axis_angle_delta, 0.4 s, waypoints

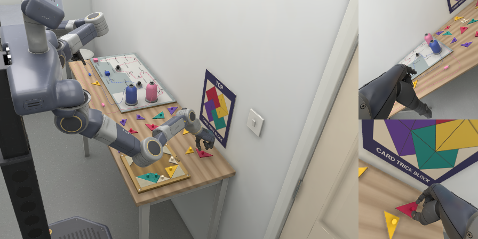R 679 -124 44, 0 0 -100, 98 -17 0, 10, tips 15 29 125, 15 65 126, 6 43 74, -10 40 66, -21 39 59. L 238 563 222, 0 0 -100, -100 0 0, 72, tips 15 12 123, 15 -106 124, 6 -44 74, -10 -40 66, -22 -39 60. Base. Camera -54 -1153 1094, 40 71 -58, 89 -44 8

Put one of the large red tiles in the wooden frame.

right position: 0.0 0.0 -2.2; rotation: -0.47 -0.74 0.47 0.1; gripper: 0.0; thumb: 0.0 0.9 -0.1; index: 0.1 -1.0 -0.1; middle: 0.0 0.0 0.0; ring: 0.0 0.0 -0.1; little: 0.0 0.0 0.0
left position: 0.1 -0.1 0.0; rotation: 0.68 -0.72 -0.13 0.1; gripper: 7.1; thumb: 0.0 0.0 0.0; index: 0.0 0.0 0.0; middle: 0.0 0.0 0.0; ring: 0.0 0.0 0.0; little: 0.0 0.0 0.0
base: 0.0 0.0 0.0
